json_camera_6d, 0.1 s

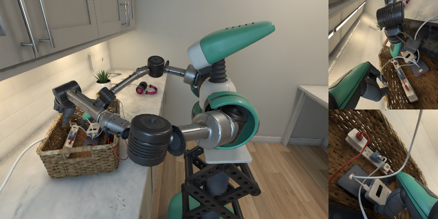R -364 97 949, 0 75 66, -100 5 -5, 54, tips 16 12 124, 24 81 125, 7 81 125, -10 43 56, -22 42 51. L -398 45 741, -43 80 42, 26 55 -79, 3, tips 15 -34 125, 16 -58 126, 7 -45 63, -10 -42 56, -22 -42 51. Base. Camera 1494, 1 -88 -47
{"right": {"position": [-0.364, 0.097, 0.949], "rotation": [0.069, 0.656, -0.751, -0.998, 0.046, -0.051], "gripper": 0.054, "thumb": [0.016, 0.012, 0.124], "index": [0.024, 0.081, 0.125], "middle": [0.007, 0.081, 0.125], "ring": [-0.010, 0.043, 0.056], "little": [-0.022, 0.042, 0.051]}, "left": {"position": [-0.398, 0.045, 0.741], "rotation": [0.867, 0.230, 0.442, 0.256, 0.555, -0.792], "gripper": 0.003, "thumb": [0.015, -0.034, 0.125], "index": [0.016, -0.058, 0.126], "middle": [0.007, -0.045, 0.063], "ring": [-0.010, -0.042, 0.056], "little": [-0.022, -0.042, 0.051]}, "base": [0.000, 0.000, 0.000]}

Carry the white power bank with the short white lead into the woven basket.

{"right": {"position": [-0.362, 0.102, 0.942], "rotation": [0.068, 0.657, -0.751, -0.998, 0.046, -0.051], "gripper": 0.039, "thumb": [0.018, 0.045, 0.116], "index": [0.022, 0.064, 0.123], "middle": [0.006, 0.065, 0.121], "ring": [-0.011, 0.042, 0.056], "little": [-0.022, 0.042, 0.051]}, "left": {"position": [-0.398, 0.045, 0.741], "rotation": [0.867, 0.230, 0.442, 0.256, 0.555, -0.792], "gripper": 0.000, "thumb": [0.017, -0.058, 0.115], "index": [0.020, -0.033, 0.115], "middle": [0.007, -0.045, 0.063], "ring": [-0.011, -0.042, 0.057], "little": [-0.021, -0.041, 0.052]}, "base": [0.000, 0.000, 0.000]}
